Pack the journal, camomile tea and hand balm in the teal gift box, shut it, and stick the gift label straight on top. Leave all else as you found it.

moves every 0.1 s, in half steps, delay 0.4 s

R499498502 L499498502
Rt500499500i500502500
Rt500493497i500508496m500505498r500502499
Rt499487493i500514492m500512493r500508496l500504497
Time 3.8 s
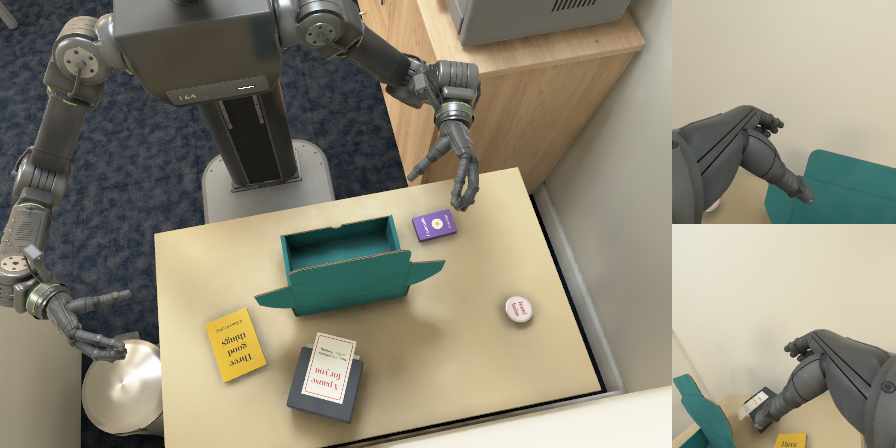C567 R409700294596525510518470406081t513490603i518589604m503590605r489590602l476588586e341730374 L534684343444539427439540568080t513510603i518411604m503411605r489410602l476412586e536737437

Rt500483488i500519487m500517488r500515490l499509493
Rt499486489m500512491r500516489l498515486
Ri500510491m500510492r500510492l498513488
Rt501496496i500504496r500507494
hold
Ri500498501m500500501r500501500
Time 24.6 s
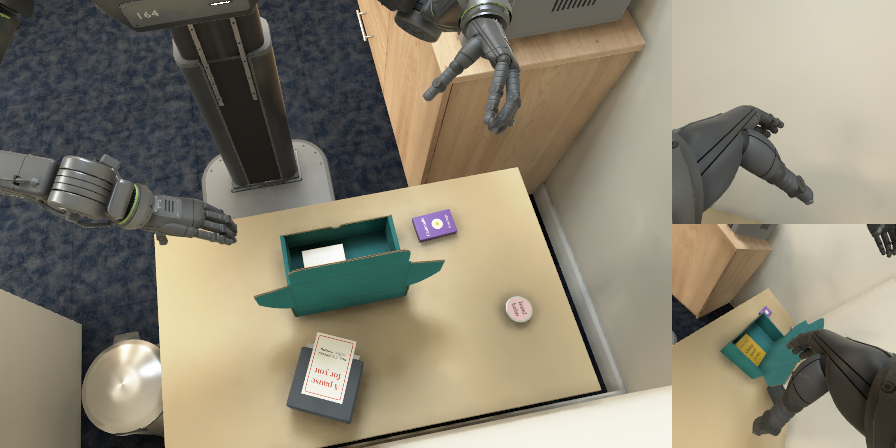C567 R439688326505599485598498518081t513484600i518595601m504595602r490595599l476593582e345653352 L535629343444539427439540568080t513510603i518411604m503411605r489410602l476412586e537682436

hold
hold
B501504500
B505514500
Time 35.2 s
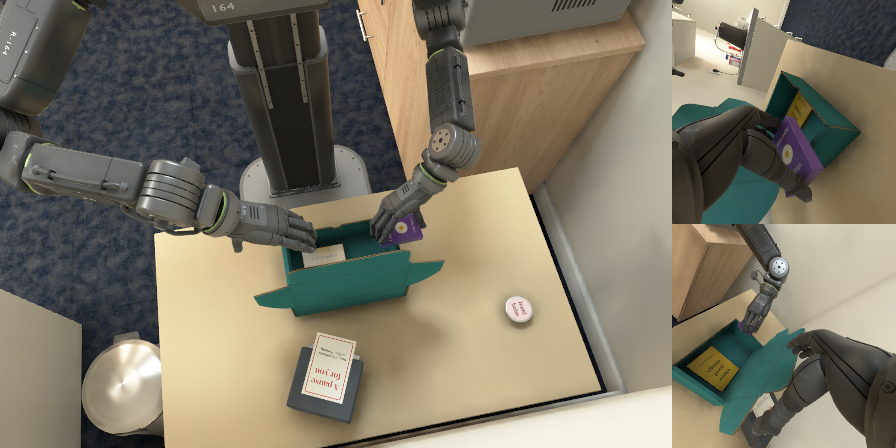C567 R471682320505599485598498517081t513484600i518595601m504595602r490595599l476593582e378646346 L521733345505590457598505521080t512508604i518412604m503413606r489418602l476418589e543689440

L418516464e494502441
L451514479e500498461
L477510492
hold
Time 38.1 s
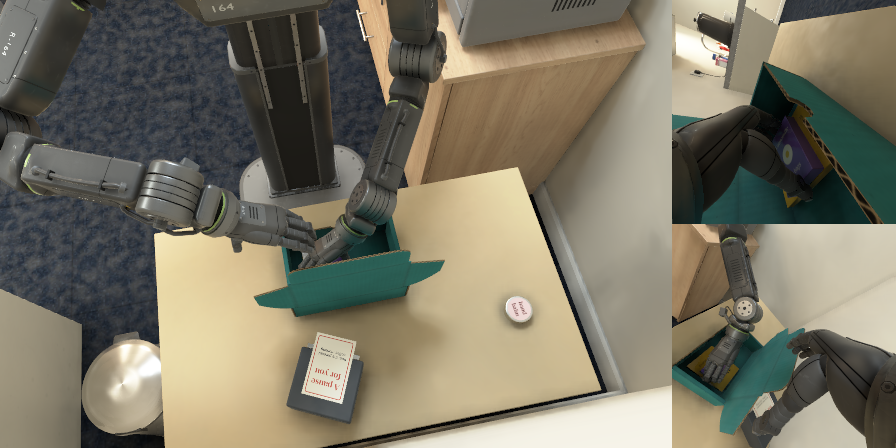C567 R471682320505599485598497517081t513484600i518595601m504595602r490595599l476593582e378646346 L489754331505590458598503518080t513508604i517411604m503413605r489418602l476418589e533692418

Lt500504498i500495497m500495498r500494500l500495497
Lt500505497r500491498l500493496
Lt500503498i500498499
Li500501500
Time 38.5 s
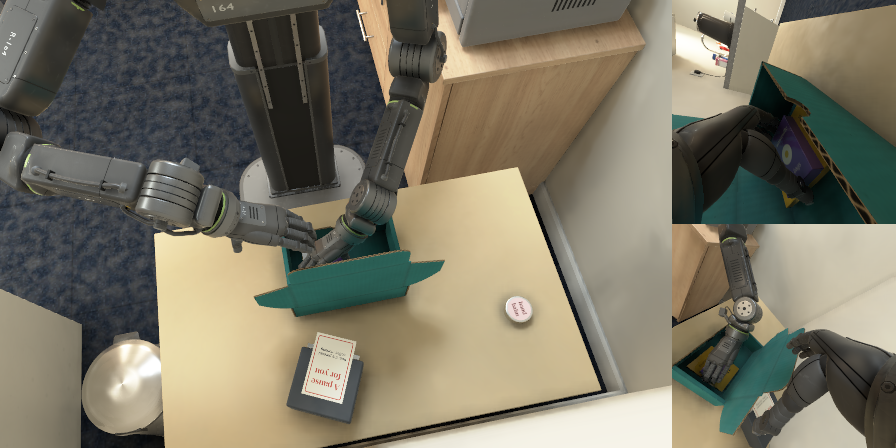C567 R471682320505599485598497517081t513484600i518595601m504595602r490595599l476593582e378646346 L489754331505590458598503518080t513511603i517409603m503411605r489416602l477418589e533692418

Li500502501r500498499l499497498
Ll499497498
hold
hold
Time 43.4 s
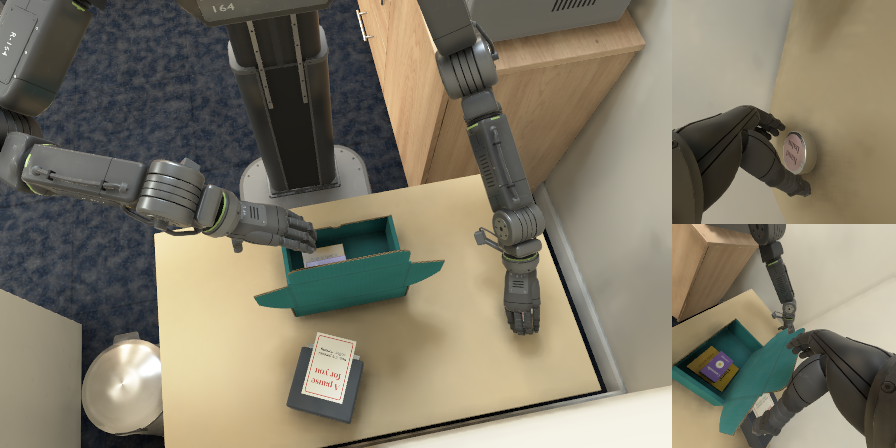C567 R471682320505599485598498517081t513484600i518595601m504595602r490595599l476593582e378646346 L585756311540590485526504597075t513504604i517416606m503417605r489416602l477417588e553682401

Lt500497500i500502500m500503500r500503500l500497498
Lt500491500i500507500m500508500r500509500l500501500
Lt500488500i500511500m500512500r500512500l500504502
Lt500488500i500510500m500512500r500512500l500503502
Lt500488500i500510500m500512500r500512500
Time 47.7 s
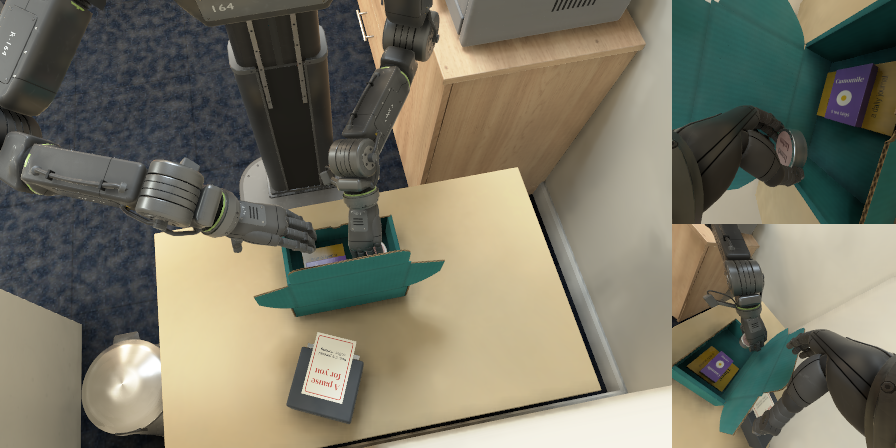C567 R471682320505599485598497517081t513484600i518595601m504595602r490595599l476593582e378646346 L511735335541590486525504597047t513489604i518428605m503430605r489435602l477433592e531692432

hold
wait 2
L502520501
L500544500
L500570500e498502489
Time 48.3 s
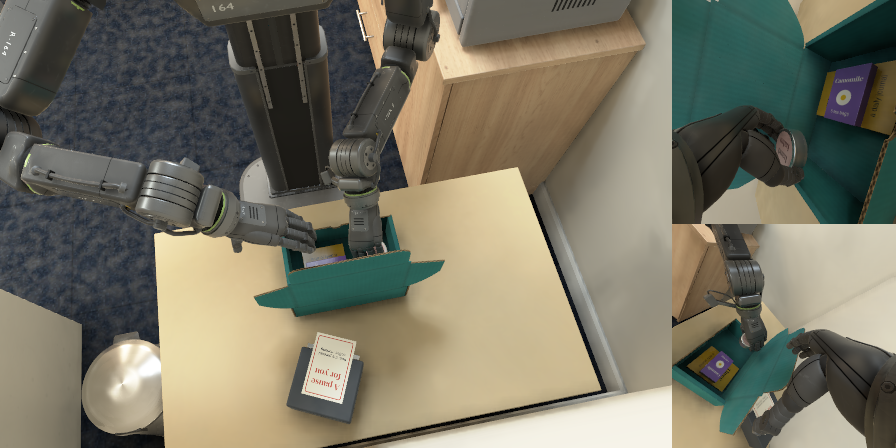C567 R471682320505599485598497517081t513484600i518595601m504595602r490595599l476593582e378646346 L512735335540590486525504597047t513489604i517428605m504430605r489435602l477433592e531692432

L499584502e508500481
L501582503e509500480
L501572503e501502481
L501556503e494502487
L501542503
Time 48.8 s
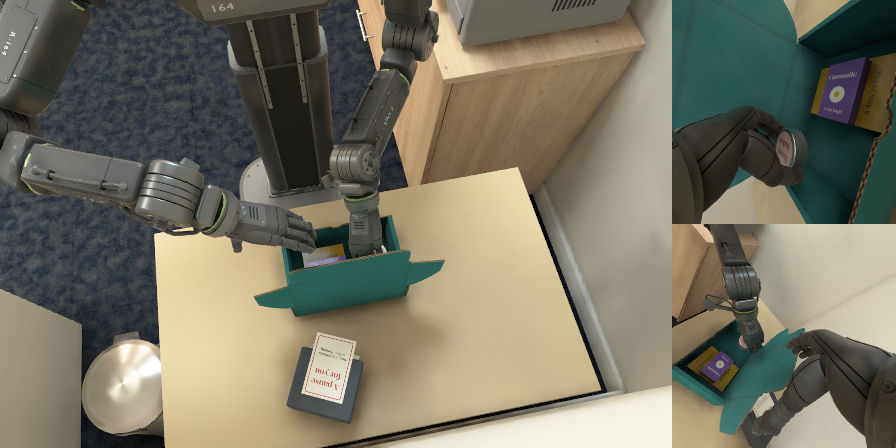C567 R471682320505599485598497517081t513484600i518595601m504595602r490595599l476593582e378646346 L512741335540590486525504597047t513489604i517428605m504430605r489435602l477433592e531693431

L501526503
L501516503t501484498i500509500m500507499
Lt500495500i500503500m500502500
Lt500501500i500499500m500499500r500499500l500499500
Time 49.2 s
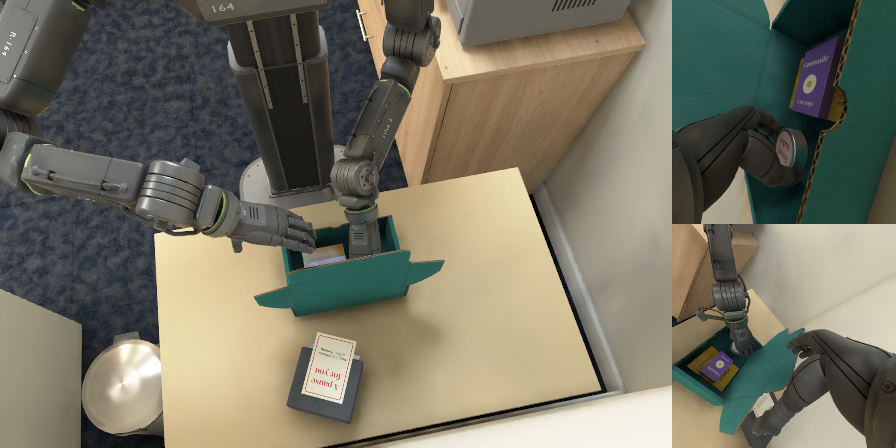C567 R471682320505599485598498517081t513484600i518595601m504595602r490595599l476593582e378646346 L512753335541590486525504597047t513489604i517428605m504430605r489435602l477433592e531693429

Lt500501500m500499500r500498500l500498500
Lt500501500i500498500m500498500r500497500l500497500
Lt500502500i500498500m500497500r500497500l500497500
Lt500507500i500494500m500494500r500493500l500494500
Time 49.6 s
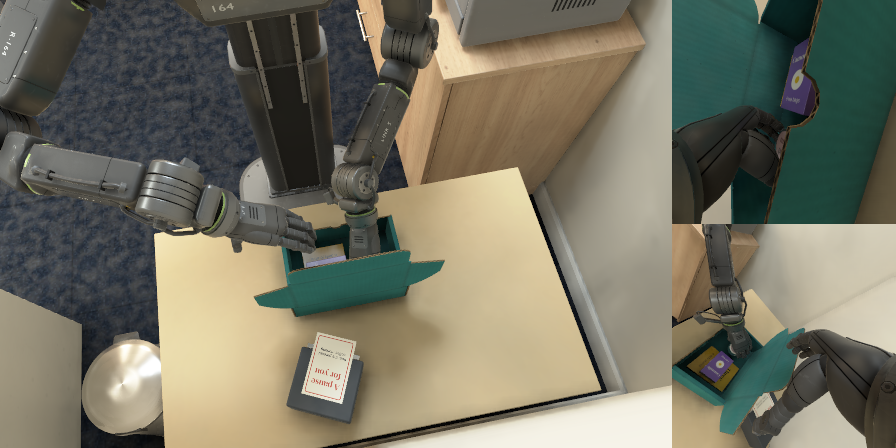C567 R471682320505599485598497517081t513484600i518595601m504595602r490595599l476593582e378646346 L512757335540590486525504597048t513490604i517428605m504430605r489435602l477433592e530693428

Lt500509500i500493500m500493500r500489500l500490498
Lt500507500i500496500m500496500
Lt500503500i500501500
Li500502500
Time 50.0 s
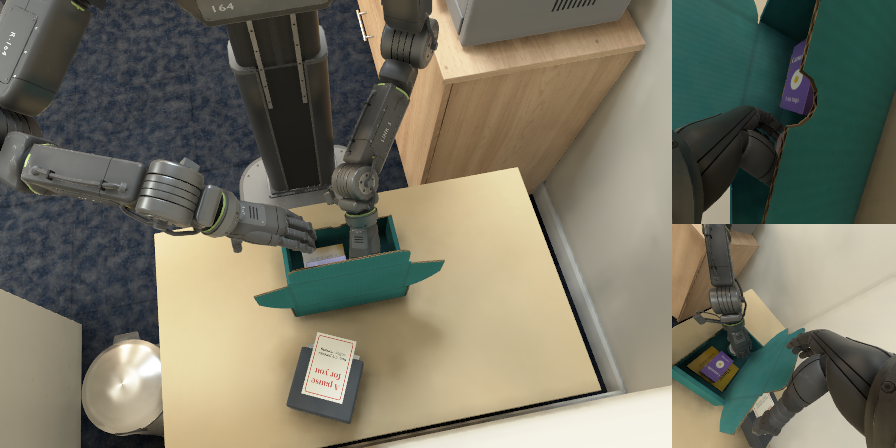C567 R471682320505599485598497517081t513484600i518595601m504595602r490595599l476593582e378646346 L512757335540590486525504597052t513492605i517426605m504428605r489432602l477430592e530693428

hold
hold
L502472501
L499442502499498502500
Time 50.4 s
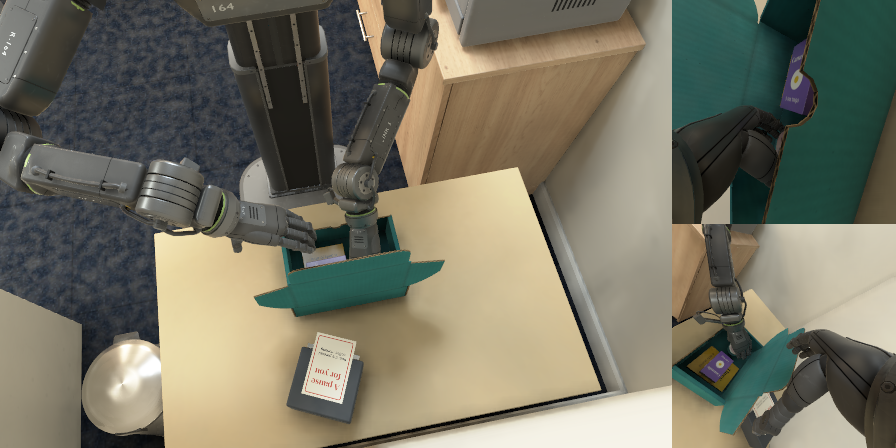C567 R471682320505599485598497517081t513484600i518595601m504595602r490595599l476593582e378646346 L512757335540590486525504597066t513500605i517422605m504422605r489422602l477421590e530693428

L490414508488496511500
L479398517474496524500
L465390527459494535500
L458386534451494544500
L454390539448496549500
L459396540448498552500
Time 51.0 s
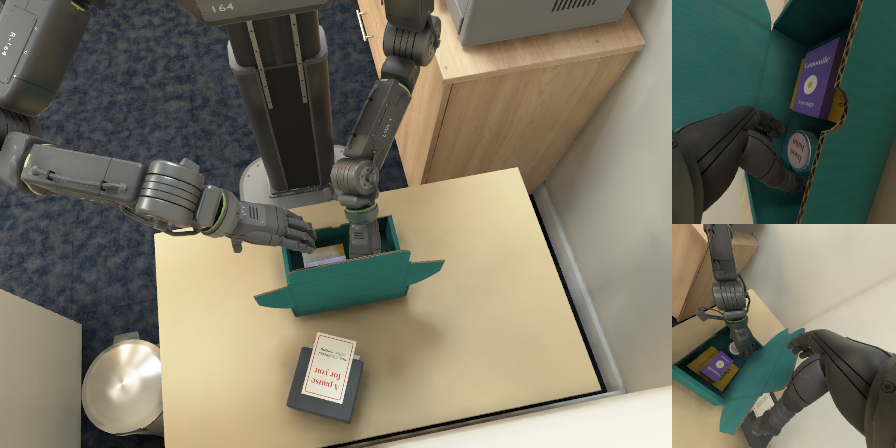C567 R471682320505599485598497517081t513484600i518595601m504595602r490595599l476593582e378646346 L511750335539591485524506597066t513500605i517422605m504422605r489422602l477421590e532693430

L464412536455502549500
L473430530461504544500
L482456519474504528500
L492476512484502516500
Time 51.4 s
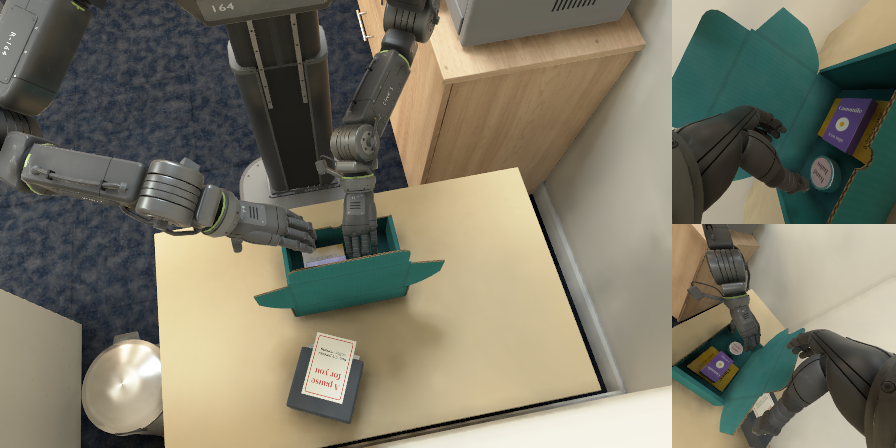C567 R471682320505599485598497517081t513484600i518595601m504595602r490595599l476593582e378646346 L505733339520591464517533593066t513500605i517422605m504422605r489422602l477421590e531690444

hold
hold
hold
hold
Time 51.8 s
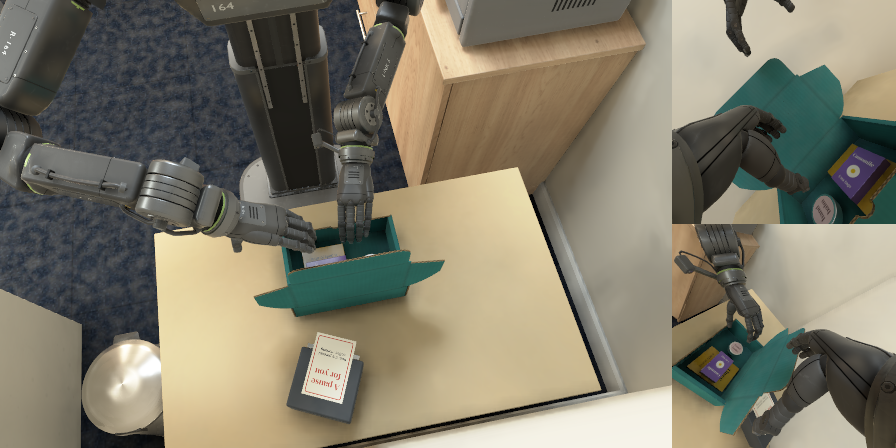C567 R471682320505599485598497517081t513484600i518595601m504595602r490595599l476593582e378646346 L499720343498583445507555583066t513500605i517422605m504422605r489422602l477421590e528687456

Lt504498501i500497500m500499500
Lt526482500i501488497m500492500r500496500l500499500
Lt545460489i503475491m500477498r499488498l498495498
Lt542441473i504468483m500459487r497470490l494487493
Lt515434461i504472481m500464485r496465484l492483488
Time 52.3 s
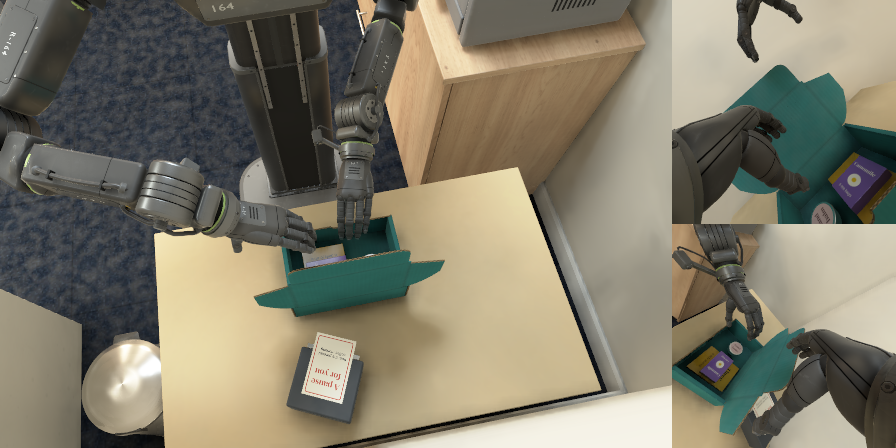C567 R471682320505599485598497517081t513484600i518595601m504595602r490595599l476593582e378646346 L498719343495582442506558581066t513500605i517422605m504422605r489422602l477421590e526686458

Lt490448467i502483486m500478487r497476487l493484487
Lt483470480m500491492r499490492l495488488
Lt489489494i501497496m500494494r500494493
Lt494497499i501498497r500495495
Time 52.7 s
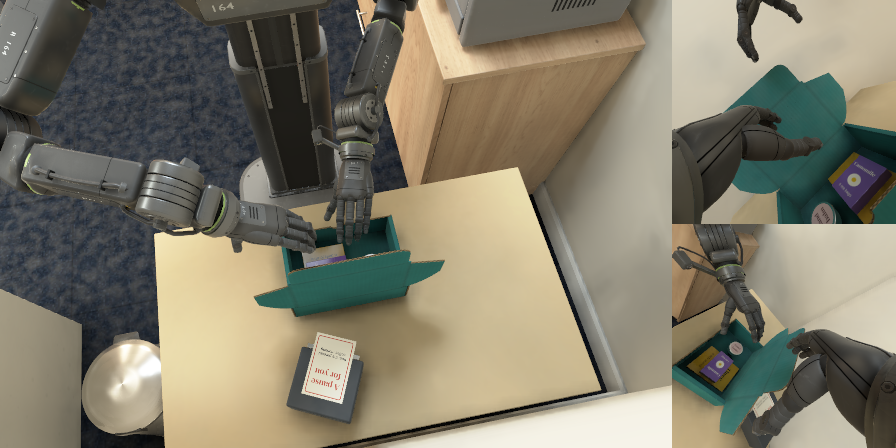C567 R471682320505599485598497517081t513484600i518595601m504595602r490595599l476593582e378646346 L498719344495582442506558581055t557465596i520397597m503397603r488407600l474415588e526686458

Rt504502502i500502499 Lt497499500
Rt526519504i501508496m500506500r500502499 Lt499500500
Rt548546495i503516490m500518496r499508497l498502499 Lt499499500i500498498
Rt546570477i504518487m500527489r497516493l495504497 Ll500500499
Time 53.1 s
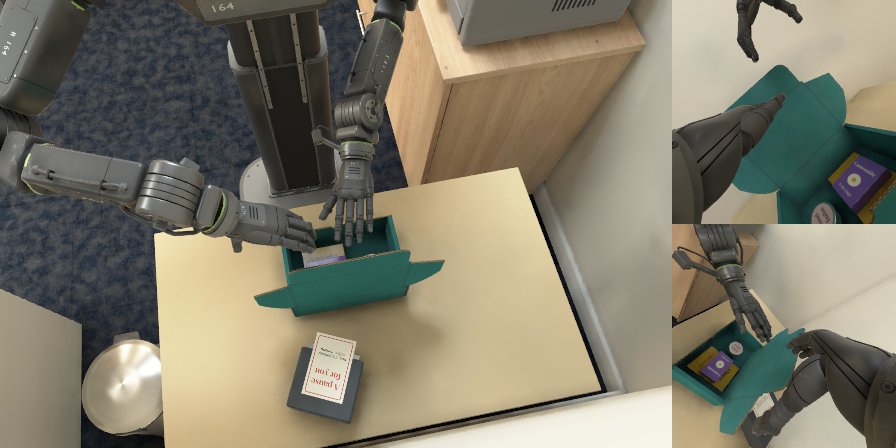C567 R471682320505599485598497517081t513484600i518595601m504595602r490595599l476593582e378646346 L498719344495582442506558581024t550414562i522380583m503374588r486382585l467399575e526686458

Rt516579463i504517486m500524486r497517490l493505495 Li500498497
Rt488562466m500513490r497516487l493507492
Rt479536479i501505495m500506494r498511490l495505494 Ll500500499
Rt487513492i500502497m500503497r499506494 Li500499499l500498497
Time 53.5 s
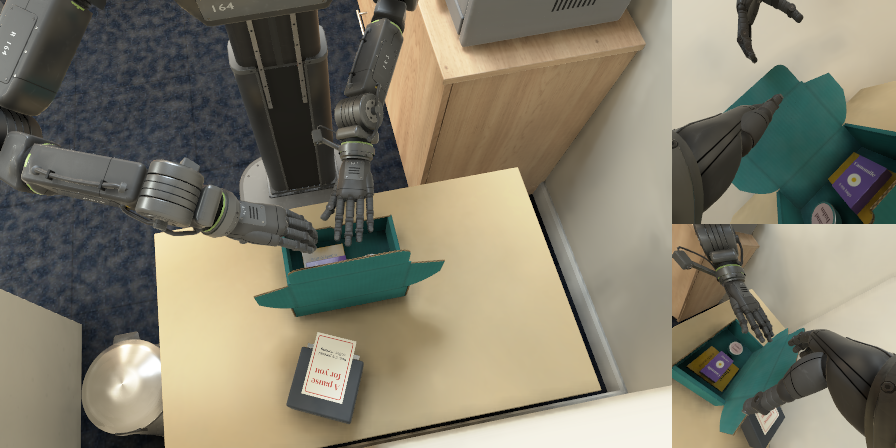C567 R471682320505599485598497517081t540501603i519603597m504603601r489598598l476594581e378646346 L498719344495582442506558581024t547413562i523381583m503372586r485378582l467398573e526686458

Rt493505498i500502497r499503497l498503496 Li500498498
R498502496507508497500r500501499 L507488497497500501500
R492508483520522492500i500502498 L520470492493500500500i500498498
R487514472534538489500m500501500 L537448484477498502500i500499498
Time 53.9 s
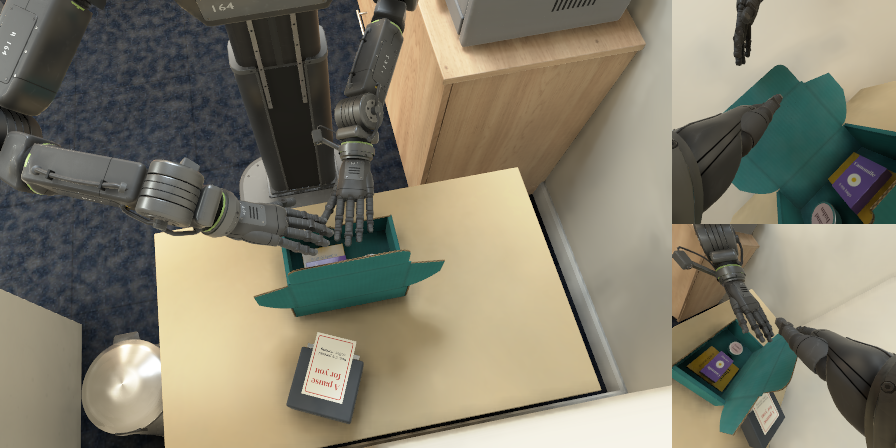C567 R471682320505599485598497517028t554582565i523620583m503626588r486619584l468599576e378646346 L498719344495582442506558581024t547413562i522381583m503372586r485378582l467400575e526686458

R486516467543548490500 L552430477458498501500
R485516468546556490500i500501498 L549422463458498501500l499498497
R486514474546560492500 L528420444477498499500i500499499
R485514480544562491500 L495428425504500501500e592524398
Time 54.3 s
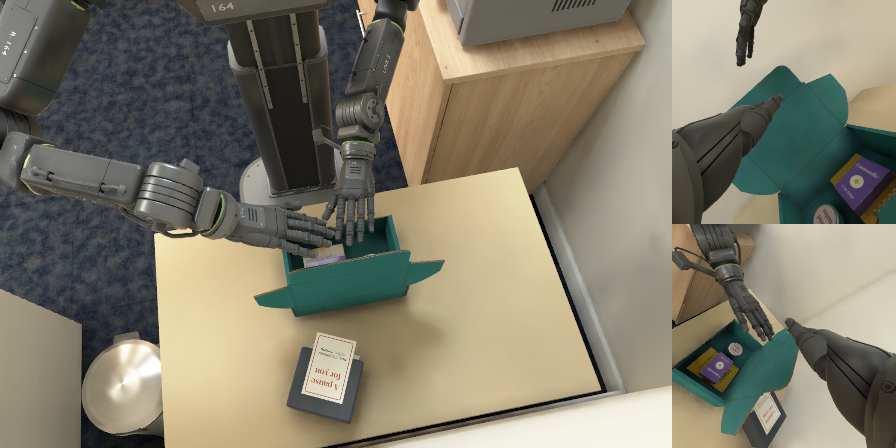C567 R471683319506599488599496513024t547587562i522620583m503628586r485622582l467600575e378646347 L499718343495581442506559581025t547413562i523379581m503372586r485378582l467399575e527686458

R488514482544564491500i500501499 L465442416529500500500e609526352
R488514485541564489500i500502498 L455472431539502500500i500499498e582520353
R489516488539566488500i500501498 L458502455533502498500e539512396
R487516494536566486500i500502498 L470524484
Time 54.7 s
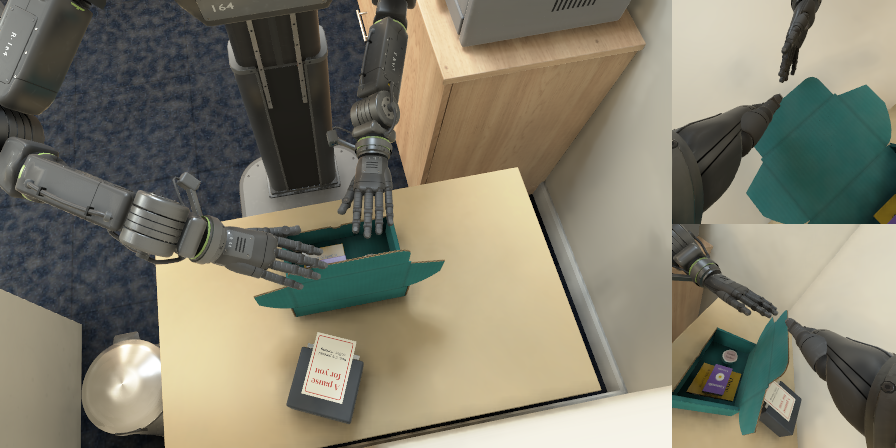C567 R469685314512599510598490482025t547587562i522620582m503629586r485622582l467601575e377649349 L506706337495569427505573569024t547413562i522380583m503372586r485378582l467399575e526687457

R488518499536566483500i500500499 L481532507i500499499
R489520502533566479500i500499500 L489530527498502499500i500498498
R490524501534566475500i500499501l500502497 L493528539496500499500i500499498
R491530499532564471500 L492530545496500499500l501500500
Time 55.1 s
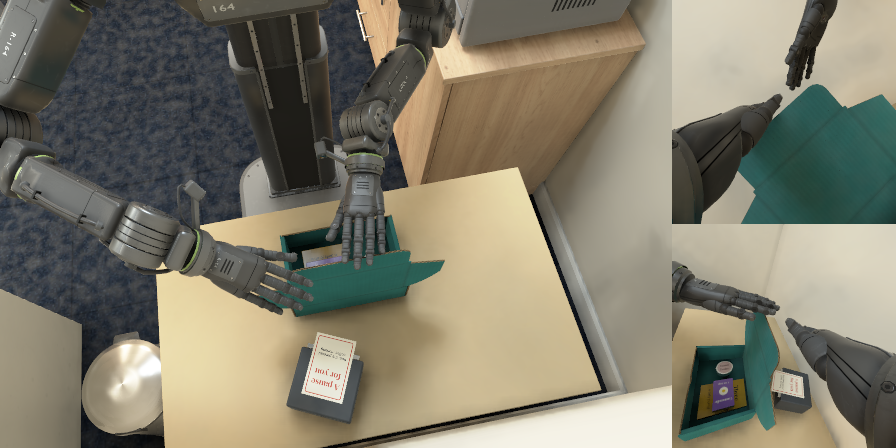C567 R467688312524593527585494447025t547587562i522621581m503629586r485622582l467601575e374650352 L501700325495579439505561579024t547413562i522380582m503371586r485378582l467399574e539690436

R492536497531562465500 L490530547i501500499l501503503
R492542497527560460500 L492536545i501501501l501503503
R492548497527556456500 L493542543
R494554498526552450500 L494552537i500501502l500504504
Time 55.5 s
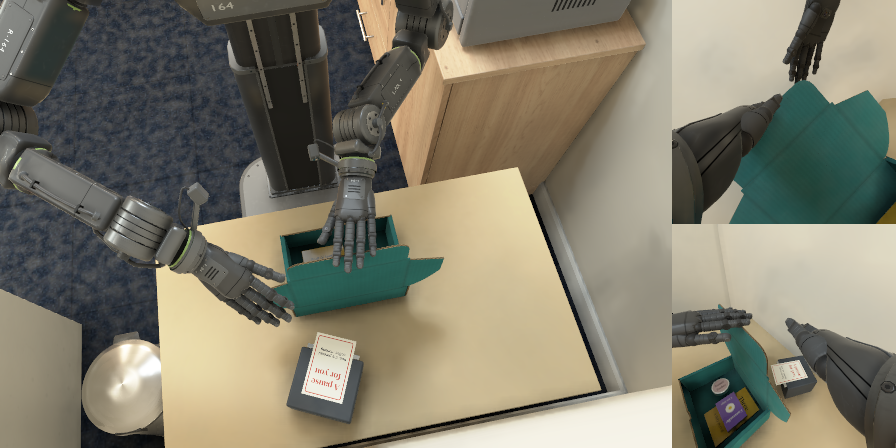C567 R466691312545584532559499419025t547587562i522620581m503629586r485622582l467601575e370653357 L498704327496580440506560580025t547413562i522378580m503371586r485378582l466395570e537690438

R496562495527548446500 L494560530l500505505
R499570490529544442500 L496564524514502504500i500503504r500503504l500506506
R503576488531540439500 L497556522526502508500r500503503l500506505
R509574487531536444500e520498470 L497546522539500510500i500502502r500501501l501505504
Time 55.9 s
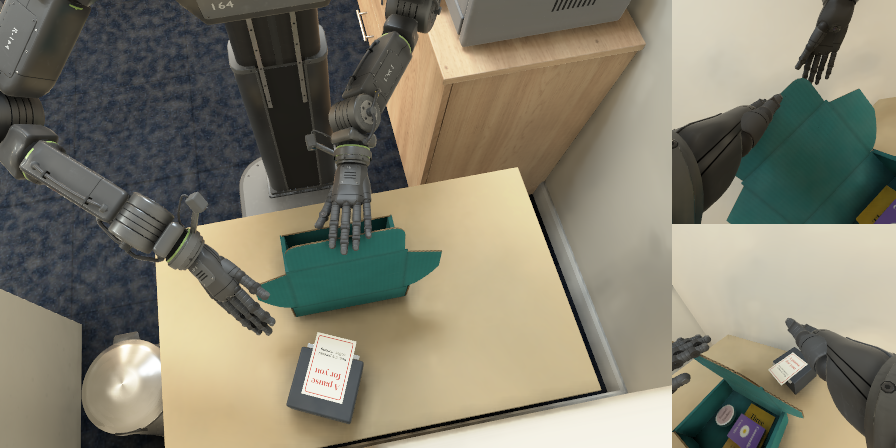C567 R465696311570566525529505405025t547587562i522620581m503629586r485622582l467601574e367660366 L497706334497578438506563578026t547413562i522377578m503370584r485376580l466393567e532689447

R513568487528532451500 L498542521549500509500r500500499l501504502
R514552490522524467500 L500534514547500510500r500499499l500501500
R511530495513514480500 L501524510l500499498
L498504518r499501501l500499500
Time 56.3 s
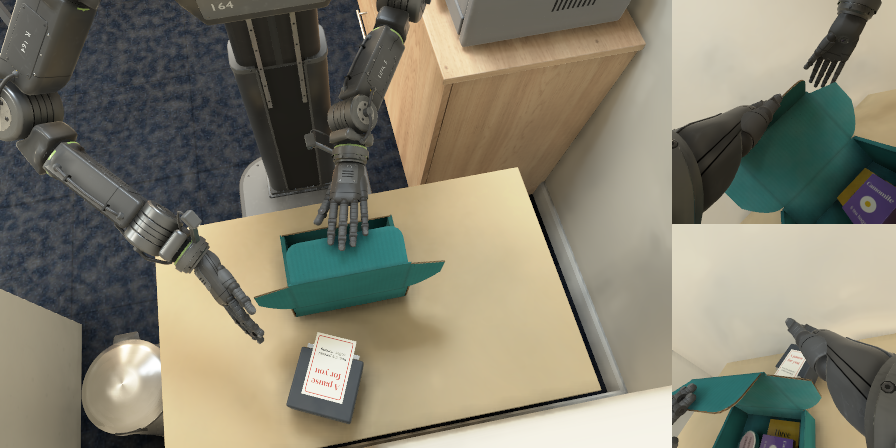C567 R466706310592537513508515402025t547587562i522620581m503629586r485622582l467601574e369668373 L496715339496581441506559580025t547413562i522379581m503371586r485379583l466396571e529688452

L494480537r499502503l500498500e516490516
L490456558i500499499r499503503l500499500
L486438578m500504505r499503504l500500501
L493428575499498509500m500504505r499503504
